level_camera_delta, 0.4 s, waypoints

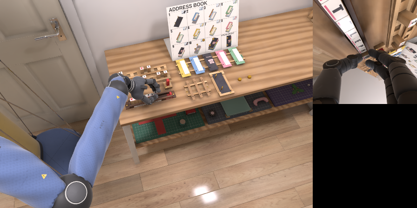R -22 1000 653, 60 75 27, 7 -39 92, 8, tips 0 -16 175, 15 17 178, -15 12 176. Base. Camera 1067, -1 86 51, 100 2 0

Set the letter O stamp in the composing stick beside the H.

R498510499500500500492t500506497i500491497m500500501
